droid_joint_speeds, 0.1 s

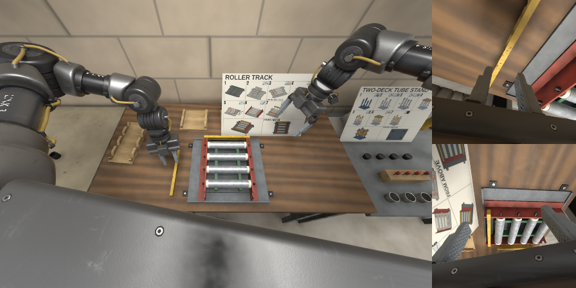R joints 99 30 -105 83 -71 27 28, 562 -197 204, -16 30 -94, -88 -47 0, 110. L joints 90 41 -110 125 -69 1 13, 361 245 102, -22 -9 -97, 37 -93 0, 35. Torso joints 821. Base. Head 10 57. Camera 118 12 663, 53 10 -84, 18 -98 0

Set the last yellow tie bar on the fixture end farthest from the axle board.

[0.00, 0.02, 0.01, 0.01, 0.01, 0.00, -0.01, 0.00, -0.17, -0.16, -0.08, 0.01, -0.03, -0.11, -0.46, 0.68, 0.000, 0.000, 0.000, 0.00, 0.00, 0.00]
